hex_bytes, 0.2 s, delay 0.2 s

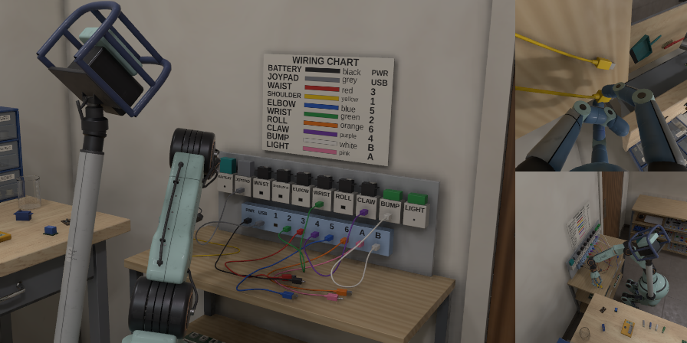R -270 595 1750, -48 87 -10, -86 -49 -17, 20, tips 0 28 101, 13 2 142, -13 2 142. Base. Camera 652, 0 22 98, 100 -1 0

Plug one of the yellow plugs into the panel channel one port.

8968C05F8886712A15F6B800800800800800800800800800800800800
